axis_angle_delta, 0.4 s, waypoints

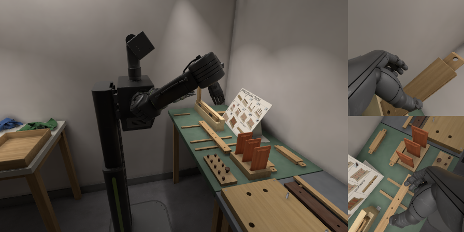R 490 -69 348, 44 65 -62, 17 -74 -65, 63, tips 13 1 104, 18 77 106, 3 77 106, -10 77 102, -23 78 90. L 588 569 181, 98 -19 -1, -19 -98 -4, 62, tips 12 -2 104, 18 -77 105, 3 -76 106, -11 -77 102, -23 -78 91. Base. Camera 14 -938 640, 23 89 -39, 97 -25 0

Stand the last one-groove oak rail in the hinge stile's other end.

right position: 0.0 0.0 0.0; rotation: 0.05 -0.48 0.88 0.4; thumb: 0.0 -0.1 0.0; index: 0.0 0.0 0.0; middle: 0.0 0.1 0.0; ring: 0.0 0.1 0.0; little: 0.0 -0.1 0.1
left position: -0.5 -0.1 0.3; rotation: 0.96 0.15 -0.24 4.2; gripper: 5.3; thumb: 0.0 -0.5 0.0; index: 0.0 0.4 0.0; middle: 0.0 0.4 0.0; ring: 0.0 0.5 0.0; little: 0.0 0.3 0.1
base: 0.0 0.0 0.0
